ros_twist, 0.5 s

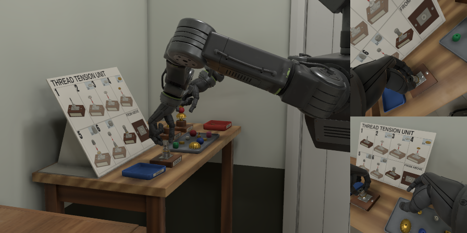R 587 -38 138, -12 54 -84, 98 21 0, 20, tips 13 17 104, 12 62 105, 5 37 62, -8 34 56, -18 33 50. L 544 134 69, -26 -6 -96, -93 -23 27, 15, tips 14 -26 104, 20 -54 105, 5 -54 104, -8 -34 52, -17 -33 47. Base. Camera -281 1354 409, 54 -83 -18, -84 -54 0

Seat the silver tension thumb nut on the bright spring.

right_twist: {linear: {x: 0.000, y: 0.001, z: 0.000}, angular: {x: 0.00, y: 0.00, z: 0.00}}
right_gripper: {position: 0.019}
right_thumb: {thumb_x: 0.000, thumb_y: 0.000, thumb_z: 0.000}
right_index: {index_x: 0.000, index_y: 0.000, index_z: 0.000}
right_middle: {middle_x: 0.000, middle_y: 0.000, middle_z: 0.000}
right_ring: {ring_x: 0.000, ring_y: 0.000, ring_z: 0.000}
right_little: {little_x: 0.000, little_y: 0.000, little_z: 0.000}
left_twist: {linear: {x: -0.001, y: -0.001, z: -0.002}, angular: {x: 0.00, y: 0.01, z: -2.23}}
left_gripper: {position: 0.000}
left_thumb: {thumb_x: 0.000, thumb_y: 0.000, thumb_z: 0.000}
left_index: {index_x: 0.000, index_y: 0.000, index_z: 0.000}
left_middle: {middle_x: 0.000, middle_y: 0.000, middle_z: 0.000}
left_ring: {ring_x: 0.000, ring_y: 0.000, ring_z: -0.005}
left_little: {little_x: -0.002, little_y: 0.000, little_z: -0.005}
cmd_vel: {linear: {x: 0.000, y: 0.000}, angular: {z: 0.000}}
